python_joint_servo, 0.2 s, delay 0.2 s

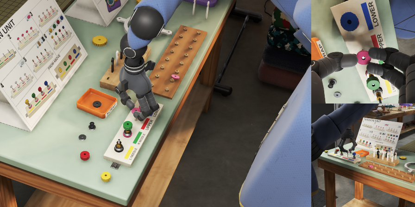R joints 122 8 -108 116 -67 25 26, 567 110 922, -3 -5 -100, -99 16 2, 16, tips 0 -21 158, 15 18 160, -15 18 160. Torso joints 543. Base. Camera -86 1071 2071, 37 -62 -69, -82 -56 6
arm.servo_j([2.121, 0.145, -1.886, 2.028, -1.165, 0.431, 0.459])
arm.gripper.move(0.016)
arm.move_thumb(0.000, -0.021, 0.158)
arm.move_index(0.015, 0.018, 0.160)
arm.move_middle(-0.015, 0.018, 0.160)
torso.move(0.543)
base.move(0.000, 0.000, 0.000)

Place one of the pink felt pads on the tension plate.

arm.servo_j([2.113, 0.139, -1.903, 2.031, -1.148, 0.414, 0.464])
arm.gripper.move(0.001)
arm.move_thumb(0.000, -0.019, 0.157)
arm.move_index(0.015, 0.016, 0.158)
arm.move_middle(-0.015, 0.015, 0.159)
